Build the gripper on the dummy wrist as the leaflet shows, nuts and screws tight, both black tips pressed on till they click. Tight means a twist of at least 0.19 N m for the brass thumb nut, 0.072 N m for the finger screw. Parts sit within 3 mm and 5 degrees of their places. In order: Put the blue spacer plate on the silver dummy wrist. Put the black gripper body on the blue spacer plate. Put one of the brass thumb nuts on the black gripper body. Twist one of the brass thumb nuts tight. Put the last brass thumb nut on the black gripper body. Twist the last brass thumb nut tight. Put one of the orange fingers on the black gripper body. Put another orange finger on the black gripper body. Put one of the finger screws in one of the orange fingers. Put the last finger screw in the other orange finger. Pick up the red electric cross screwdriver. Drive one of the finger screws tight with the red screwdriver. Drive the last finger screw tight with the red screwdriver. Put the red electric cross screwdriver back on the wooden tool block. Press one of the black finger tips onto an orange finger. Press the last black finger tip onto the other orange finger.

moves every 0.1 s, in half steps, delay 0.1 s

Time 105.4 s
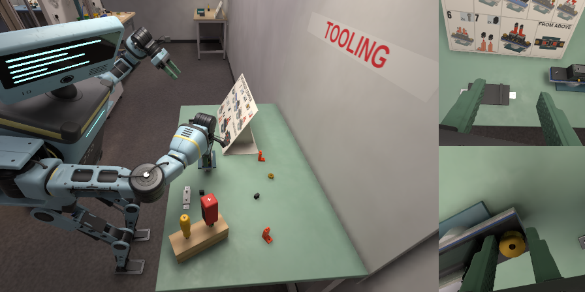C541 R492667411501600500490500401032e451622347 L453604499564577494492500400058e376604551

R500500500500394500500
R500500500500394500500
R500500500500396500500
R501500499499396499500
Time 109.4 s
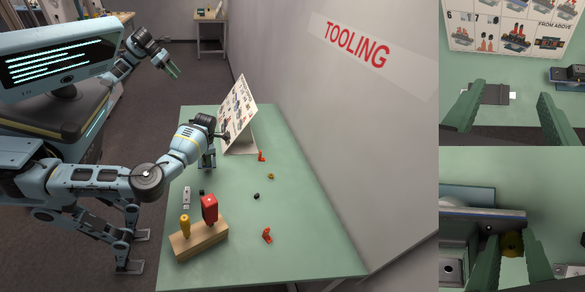C541 R492668411501600500524500403024e451621347 L453604499564577494492500400058e376604551

R500500500501604499500
R500500500501604499500
R500500500500606500500
R500500500500606500500
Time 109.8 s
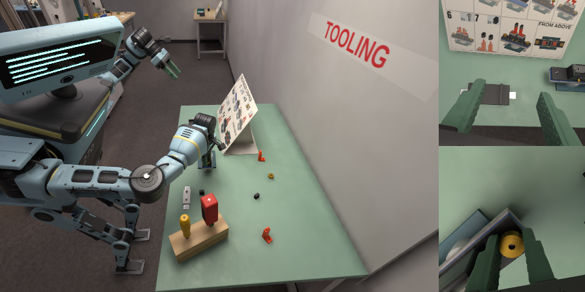C541 R492668411501600500447500415024e451623347 L453604499564577494492500400058e376604551

R500500500500606500500
R500500500500604500500
R500500500500602500500
R500500500501588499500
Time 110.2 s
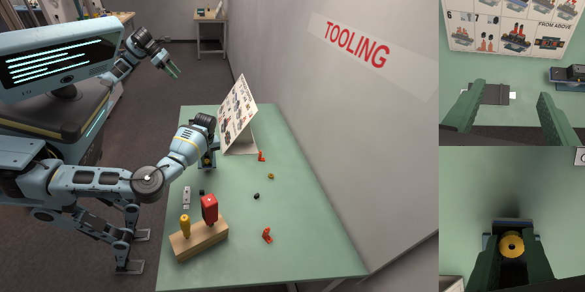C541 R492668411501600499402501479024e451625348 L453604499564577494492500400058e376604551

R500500500501568499500
R500500500500538500500
hold
hold
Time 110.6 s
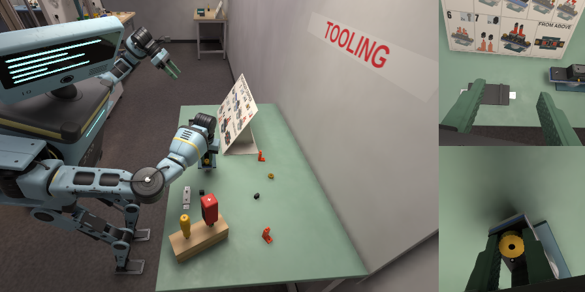C541 R492668411501600500402501520024e450627348 L453604499564577494492500400058e376604551

R500500500500500500510
R500500500500500500508
hold
hold
R500500500500496500500
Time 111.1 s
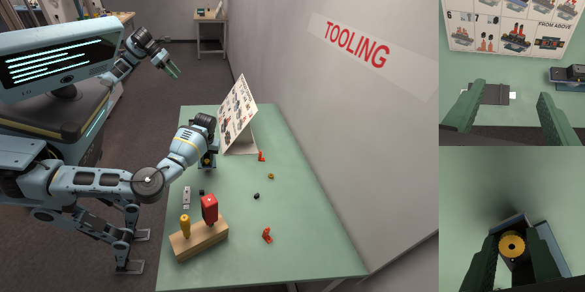C541 R492668411501600500402501520032e450627348 L453604499564577494492500400058e376604551

R500500500500474500500
R500500500500446500500
R500500500500422500500
R500500500500406500500
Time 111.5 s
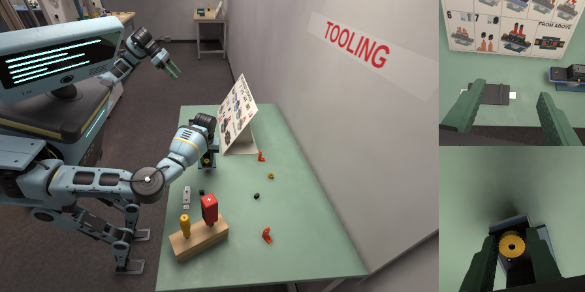C541 R492668411501600500400501500032e450626348 L453604499564577494492500400058e376604551

R500500500500398500500
R500500500500396500500
R500500500500396500500
R500500500499396499500
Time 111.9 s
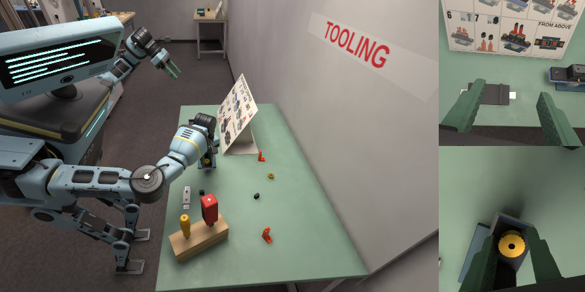C541 R492668411501600500434501425032e451623347 L453604499564577494492500400058e376604551

R501500499499396499500
R500500500500396500500
R500500500499396501500
R500500500500400500500
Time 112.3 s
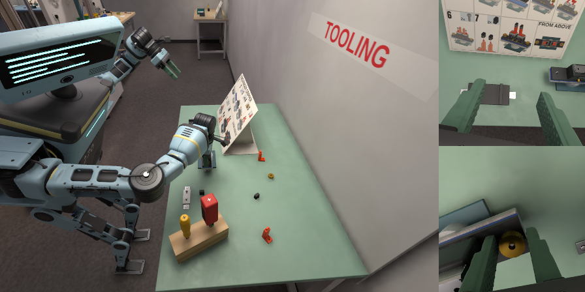C541 R492667411501600500498500400032e451621346 L453604499564577494492500400058e376604551

R500500500500414500500
R500500500500434500500
R500500500500464500500
R500500500500488500500
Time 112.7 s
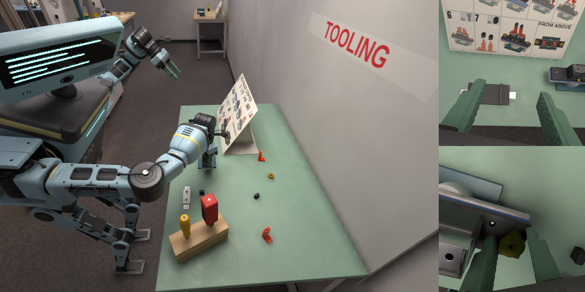C541 R492667411501600500558499419032e452620346 L453604499564577494492500400058e376604551

hold
R500500500500500500485
hold
hold
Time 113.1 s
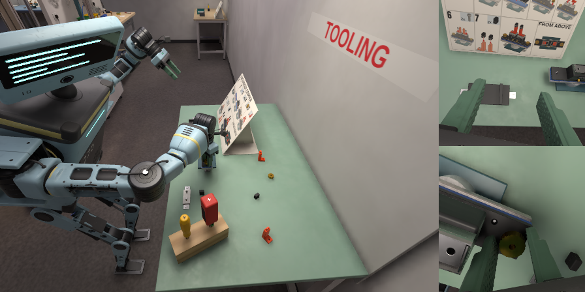C541 R492667411501600500563499422032e452620346 L453604499564577494492500400058e376604551

hold
R500500500500506500500
R500500500500526500492
R500500500500552500500e499512501
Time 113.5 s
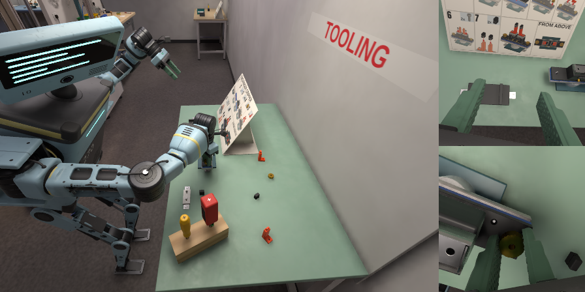C541 R492667411501600500561499421024e452620346 L453604499564577494492500400058e376604551

R500500500500578500500
R500500500500596500500
R500500500500602500500
R500500500501604499500
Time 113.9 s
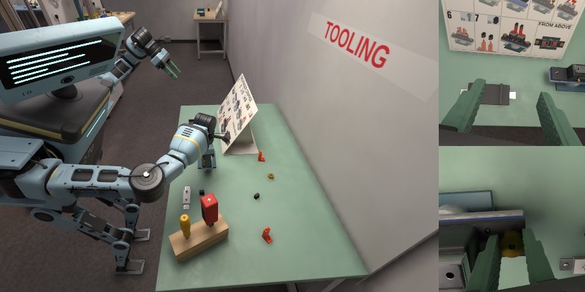C541 R492667411501600499502499400025e451622347 L453604499564577495492500400058e376604551

R500500500501604499500
R500500500500600500500
R500500500501576501500
R500500500500472500500
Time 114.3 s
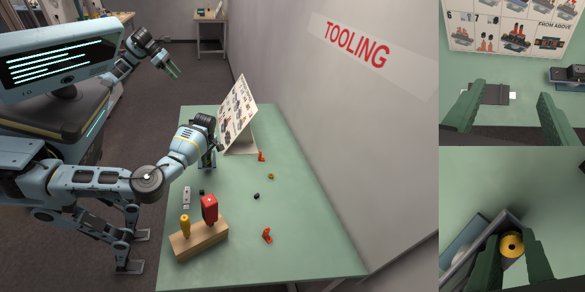C541 R492667411501600500434500425025e451624347 L453604499564577494492500400058e376604551

hold
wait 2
R500500500500498500504
R500500500500502500500
R500500500500514500500
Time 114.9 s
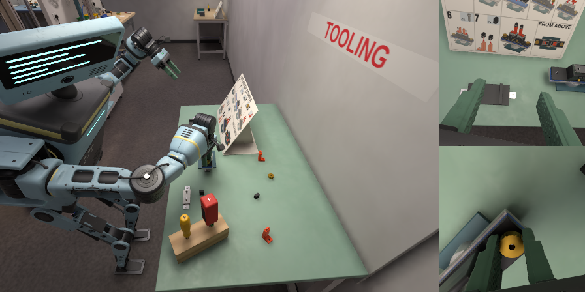C541 R492667411501600500449500414024e451623347 L453604499564577494492500400058e376604551

R500500500500524500500
R500500500500528500500
R500500500500528500500
R500500500500520500500
